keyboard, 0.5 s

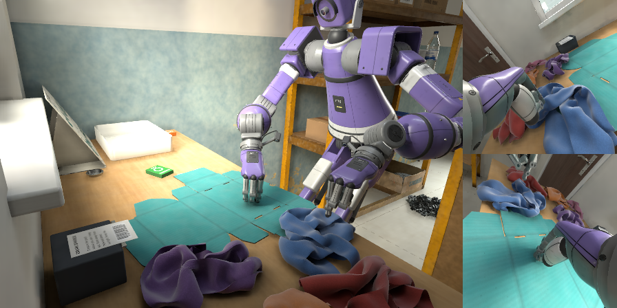R 78 399 763, 0 100 -3, -3 -3 -100, 0, tips 13 47 122, 21 48 124, 4 49 124, -13 51 122. L 229 336 583, -27 95 -15, 68 30 67, 0, tips 21 -44 80, 17 -48 125, 6 -43 74, -10 -40 66. Base. Camera 1155, 1 33 94, 100 -2 0

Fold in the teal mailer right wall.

L> a33 r19 w37 k1 j1
